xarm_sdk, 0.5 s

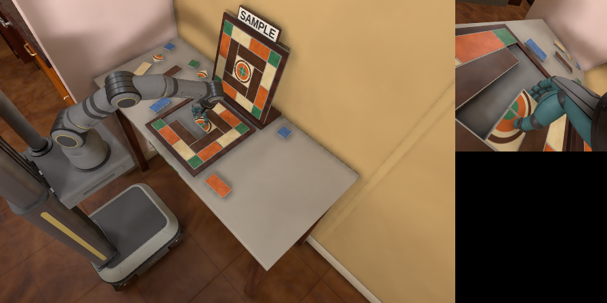R 485 -133 29, -1 -15 -99, 2 99 -15, 52, tips 13 7 105, 18 72 106, 3 72 106. Base. Camera 25 -777 960, 38 40 -83, 73 -68 1
arm.set_servo_cartesian([485.3, -132.6, 29.1, -171.3, -0.2, 179.0])
arm.set_gripper_position(553)
arm.move_thumb(13.2, 6.6, 104.8)
arm.move_index(17.9, 71.7, 105.6)
arm.move_middle(3.2, 71.6, 105.5)
base.move(0.0, 0.0, 0.0)

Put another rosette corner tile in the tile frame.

arm.set_servo_cartesian([485.6, -133.8, 31.2, -171.2, -0.2, 178.9])
arm.set_gripper_position(556)
arm.move_thumb(13.1, 5.3, 104.7)
arm.move_index(17.9, 73.1, 105.5)
arm.move_middle(3.2, 73.0, 105.5)
base.move(0.2, 0.0, 0.0)
